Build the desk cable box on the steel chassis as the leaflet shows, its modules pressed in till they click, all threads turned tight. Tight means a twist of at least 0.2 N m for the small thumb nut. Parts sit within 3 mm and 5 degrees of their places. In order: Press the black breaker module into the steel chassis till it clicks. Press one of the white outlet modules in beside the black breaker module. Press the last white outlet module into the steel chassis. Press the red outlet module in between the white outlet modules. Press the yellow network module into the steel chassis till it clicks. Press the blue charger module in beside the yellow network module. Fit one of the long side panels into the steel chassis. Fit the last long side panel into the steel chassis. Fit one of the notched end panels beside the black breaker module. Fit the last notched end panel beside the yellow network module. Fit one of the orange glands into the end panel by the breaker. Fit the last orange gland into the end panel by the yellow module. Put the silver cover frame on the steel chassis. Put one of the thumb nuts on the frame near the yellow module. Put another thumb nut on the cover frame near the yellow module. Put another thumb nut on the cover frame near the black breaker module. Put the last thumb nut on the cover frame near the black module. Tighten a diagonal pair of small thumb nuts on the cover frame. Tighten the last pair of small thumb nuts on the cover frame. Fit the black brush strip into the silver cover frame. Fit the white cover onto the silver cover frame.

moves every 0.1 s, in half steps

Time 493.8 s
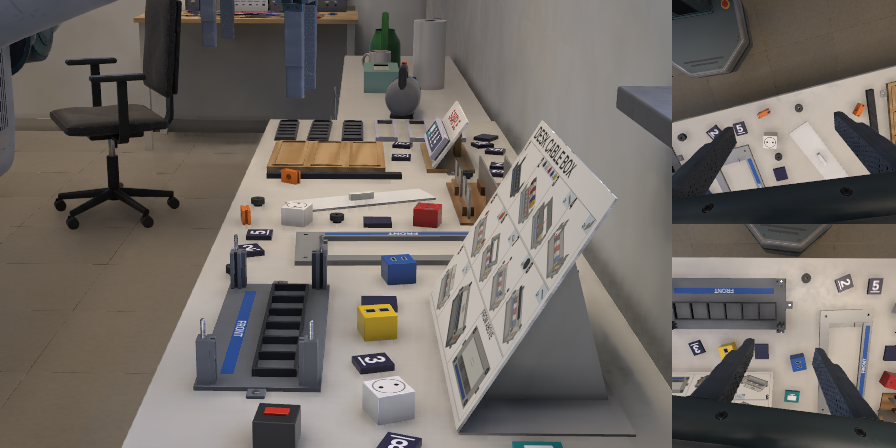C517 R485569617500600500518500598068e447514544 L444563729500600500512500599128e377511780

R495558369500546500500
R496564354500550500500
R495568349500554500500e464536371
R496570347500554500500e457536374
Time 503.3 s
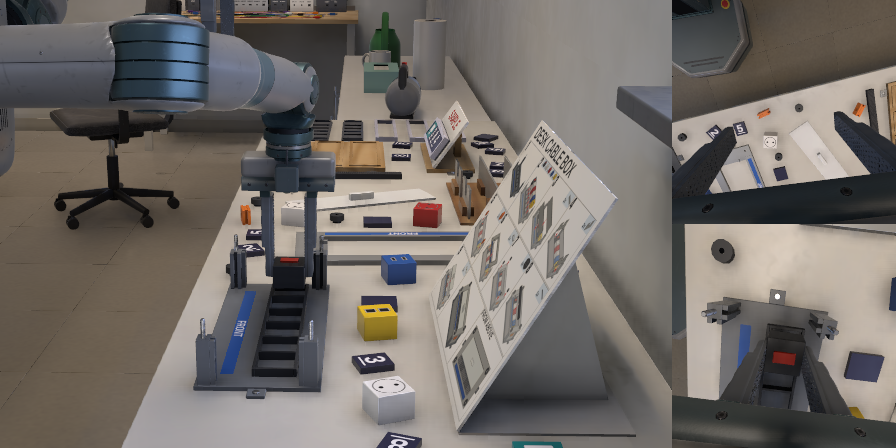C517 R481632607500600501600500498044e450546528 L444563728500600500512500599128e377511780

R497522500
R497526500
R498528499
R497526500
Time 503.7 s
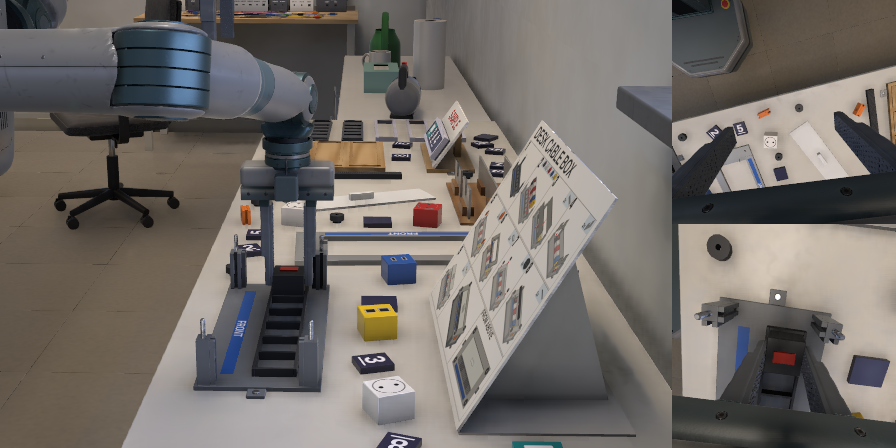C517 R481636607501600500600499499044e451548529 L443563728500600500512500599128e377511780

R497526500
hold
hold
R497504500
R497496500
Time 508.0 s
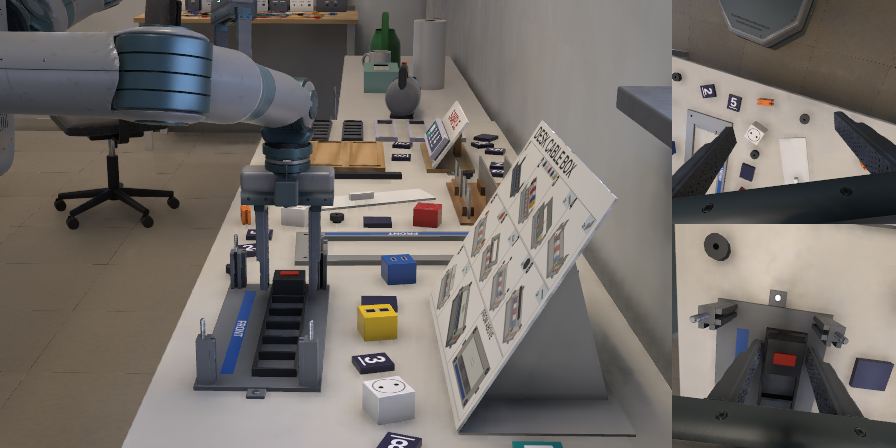C517 R481637607500600500600500499058e451549529 L449587733501597475460524589128e375542788

L528544464490480507500e547554499
L531542460491482509500
L530540458494482508500
L531538456496484509500
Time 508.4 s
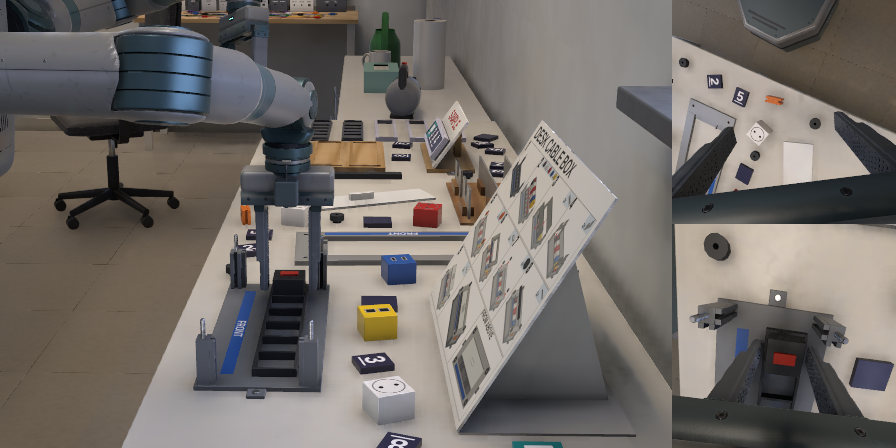C517 R481637607500600500600500499058e451549529 L454594727499595470450526583128e383550788

L534534453497486508500
L533532450499486509500
L533528450500488507500e566530483
L533524450503488507500
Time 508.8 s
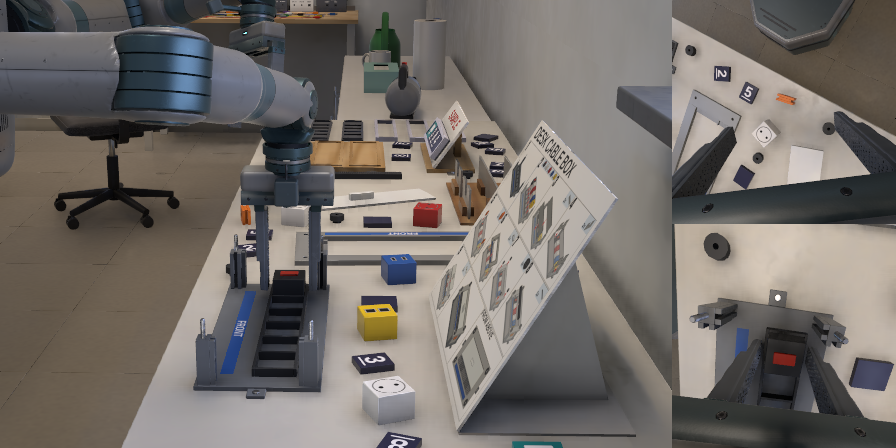C517 R481637607500600500600500499058e451549529 L460600720496595468442524578128e393558785

L534518453505488506500e562492483
L534516453508488506500
L533512457508488506500
L533510460509488504500e562476478
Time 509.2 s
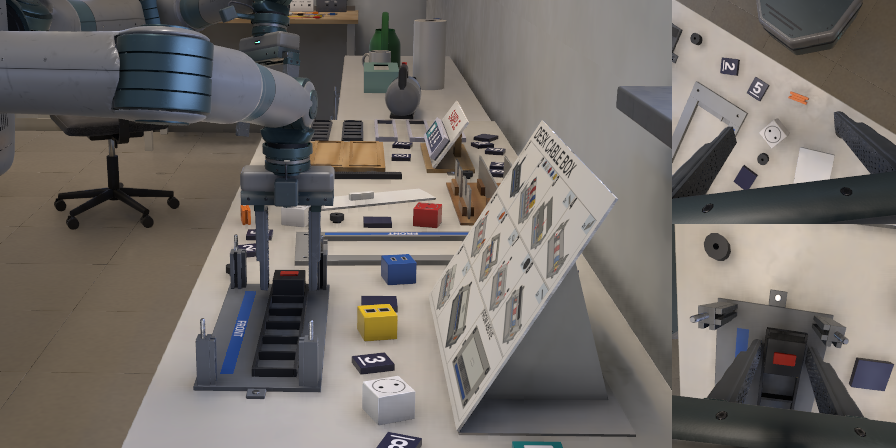C517 R481637607500600500600500499058e451549529 L465603713495596471437519575128e403558782

L530508465512488504500
L529504469513488502500
L527500473514488500500
L526498477514488500500
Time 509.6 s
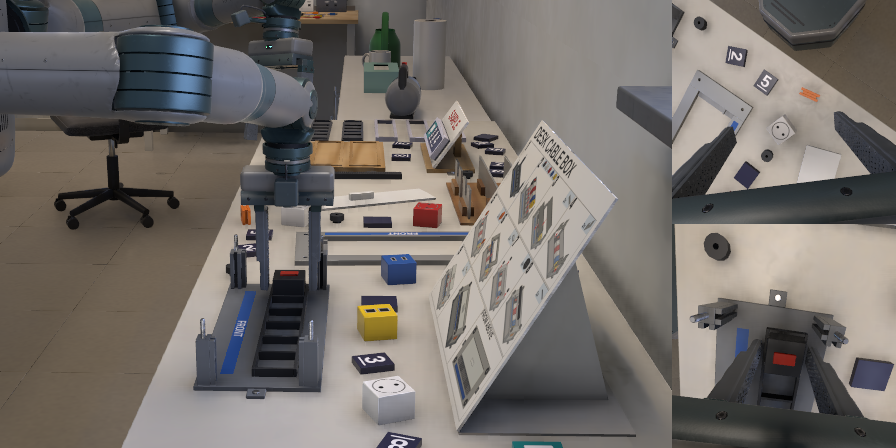C517 R481637607500600500600500499058e451549529 L470604708494597477432513572128e411556778

L524496483514490500500
L524496487516490499500
L521494491516490499500
L521492495515488496500
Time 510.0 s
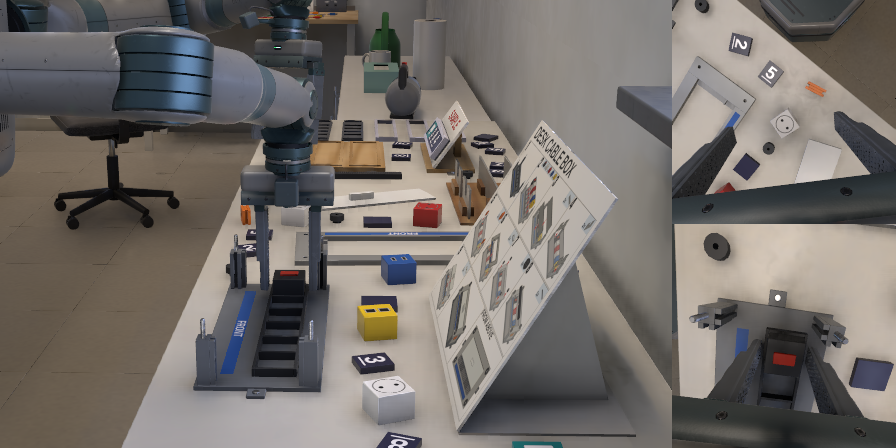C517 R481637607500600500600500499058e451549529 L474604706495599485428507569128e418556774

Re502502501 L518490498514488498500e513380485
L517490500514490498500e508362486
L515488503514490498500e506362485
L515490510515488496500e504382483
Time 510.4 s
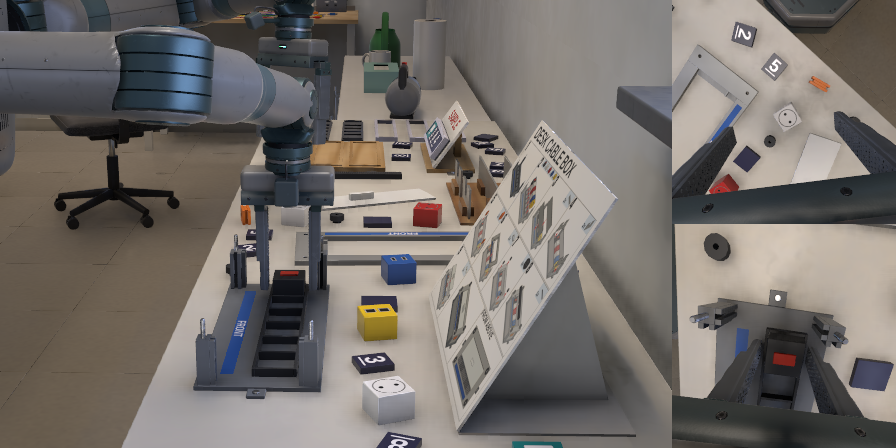C517 R481637607500600500600500499058e451549529 L477603704497600491425504566128e422546772

L516486516513486495500e504410483
L511488515512488497500e505442486
L507490510510492497500e509468487
L507492505e507476490
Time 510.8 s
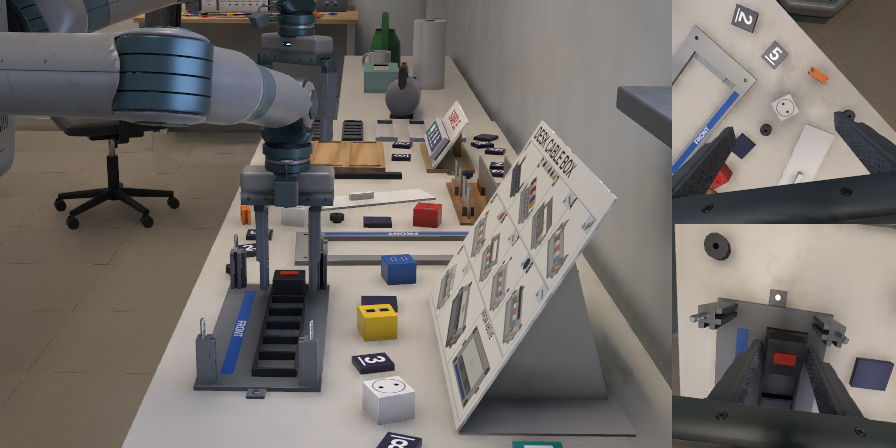C517 R481637607500600500600500499058e451549529 L479602706499600497421501562128e422534770

L505492503504496498500
hold
L500494500503498500500
hold
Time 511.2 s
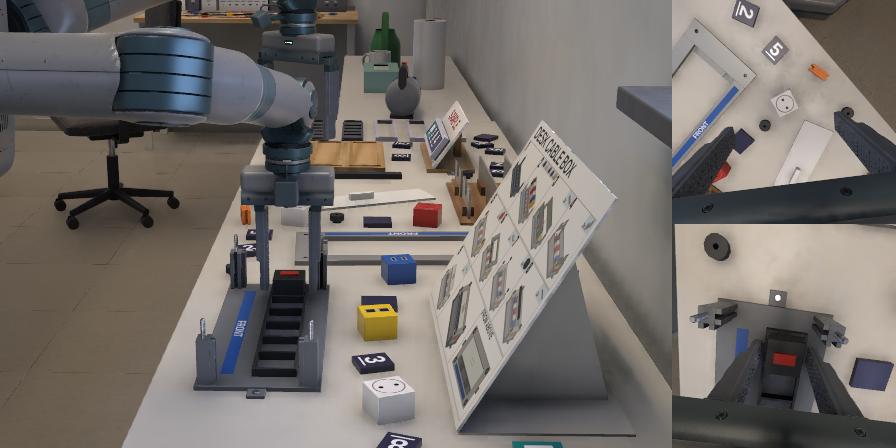C517 R481637607500600500600500499058e451549529 L480601707500600499420500560128e422532769

hold
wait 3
L495496497
hold
L495496497
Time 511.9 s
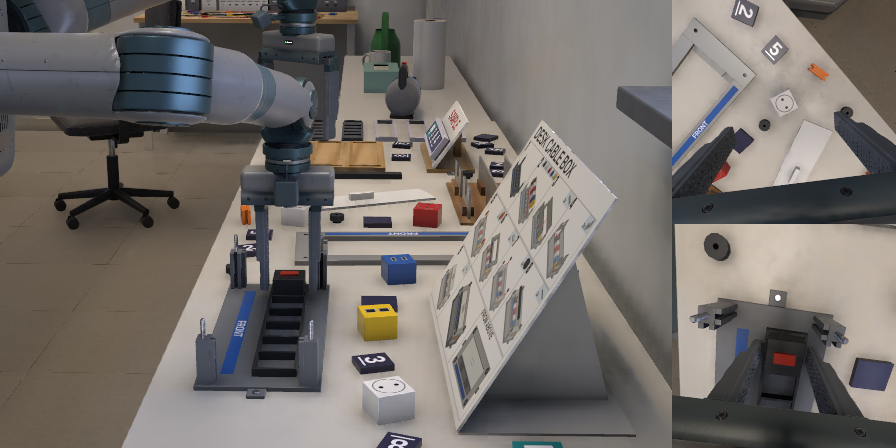C517 R481637607500600500600500499058e451549529 L480601707500600500420500560128e422532769

hold
hold
R498466499 L497532498500488500460
R498432499e497460498 L498566499500474500460
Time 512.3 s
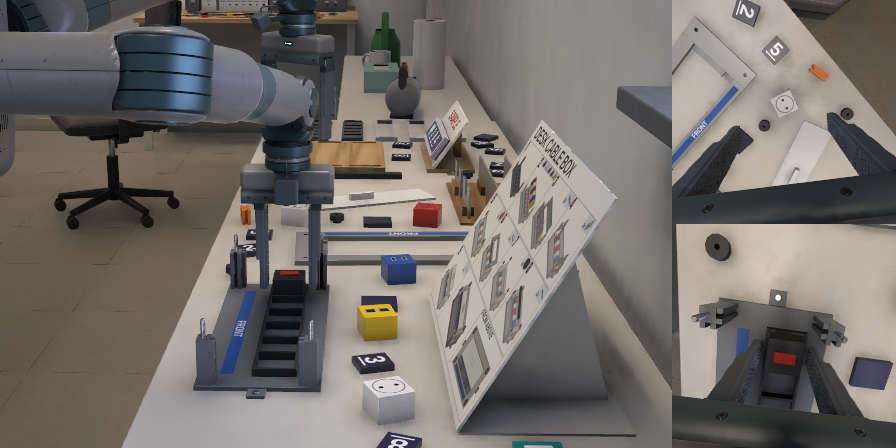C517 R481635607500600500600500499058e451549529 L480603707500600500418500558095e422532769

R500396497e493436495 L496598499500462500460
R495380494e488424489 L498606499500458497480
R482374470 L497594498500462497500
R467382442 L497572498500470497500
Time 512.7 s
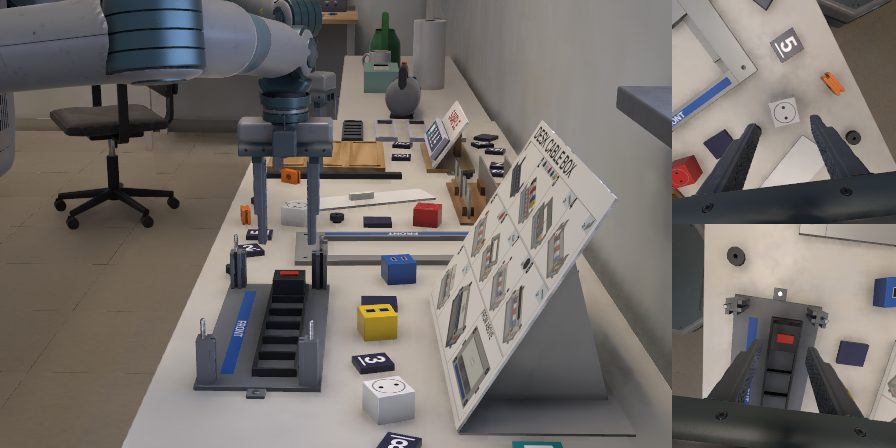C517 R480617605501600500600499499058e449538527 L480619707500600500408500539068e424537769

R450408405 L497546498498480499500
R435440377502500501512 L497526498
R427466362 L498512499500494500500
R423478354e415494368 L498504499
